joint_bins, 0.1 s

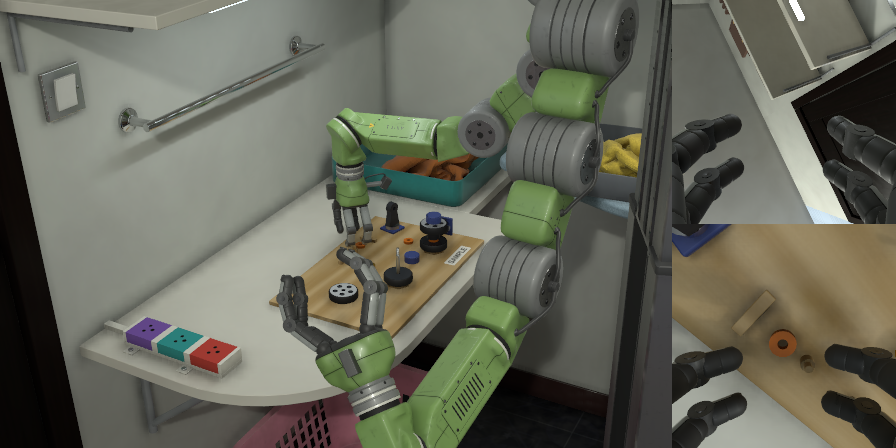R joints 20 2 27 59 146 106 14, 479 -341 796, 0 0 -100, -38 92 0, 53, tips 19 -34 134, 18 35 135, -18 34 135, -18 -35 134. L joints 60 24 -4 53 -114 158 -24, 409 450 1153, 43 -53 73, 89 11 -45, 61, tips 19 39 147, 18 -39 147, -18 -39 147, -18 39 147. Torso joints 806. Base. Camera 233 1407 1697, 14 -89 -44, -99 -14 -4

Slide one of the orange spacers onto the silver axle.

128 129 127 127 129 126 129 91 128 129 127 128 127 128 128 127 128 128 129 128 128 128 128 128 128 128 128 125 128 128 128 128 128 128 128 128 128 128 128 128 128 128 128 128
